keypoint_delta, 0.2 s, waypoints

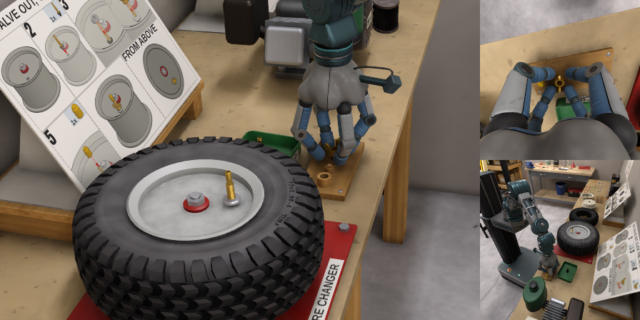R 102 700 1109, 0 100 0, -96 -1 -27, 31, tips 0 -25 157, 26 0 157, 0 25 158, -25 0 157. Camera 734, -4 54 84, 100 7 0

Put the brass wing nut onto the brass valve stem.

R500500500494500499507500502t500505500i494500500m500495500r505500500
